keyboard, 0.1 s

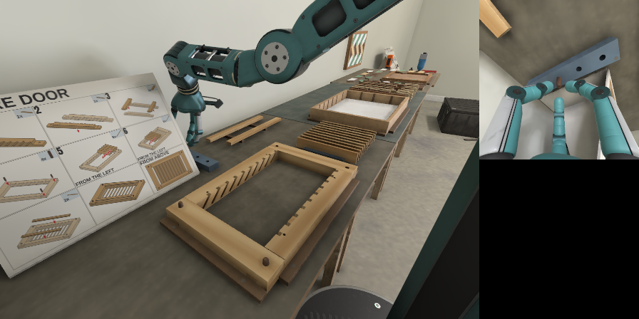R -171 293 666, -17 98 -9, -17 -12 -98, 24, tips 0 -20 152, 18 10 152, -18 10 152. Base. Camera 357, -1 48 88, 100 2 0

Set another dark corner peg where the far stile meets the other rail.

> f5 s1
